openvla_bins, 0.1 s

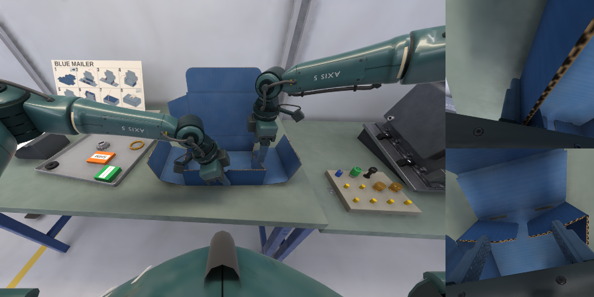R 116 0 490, 1 74 67, 2 67 -74, 83. L 11 102 466, 40 68 61, -2 -66 75, 3. Base. Head 0 41. Camera 406, 0 -75 -66

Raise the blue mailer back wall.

124 128 128 128 128 128 219 128 128 128 128 127 129 0 128 128 128 128 128
